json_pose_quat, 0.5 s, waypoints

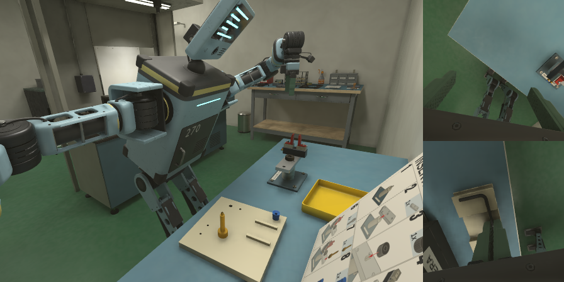R 281 -769 22, 0 1 -100, -100 5 0, 3. L 389 320 295, 0 1 -100, 38 -93 -1, 110. Base. Camera 625 -714 434, -51 79 -34, 85 53 -4
{"right": {"position": [0.281, -0.769, 0.022], "rotation": [0.003, -0.688, 0.726, 0.003], "gripper": 0.003}, "left": {"position": [0.389, 0.320, 0.295], "rotation": [0.003, -0.981, -0.193, 0.000], "gripper": 0.110}, "base": [0.000, 0.000, 0.000]}

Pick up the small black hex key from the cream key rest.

{"right": {"position": [0.289, -0.727, 0.091], "rotation": [0.026, -0.753, 0.657, 0.014], "gripper": 0.000}, "left": {"position": [0.389, 0.320, 0.296]}}
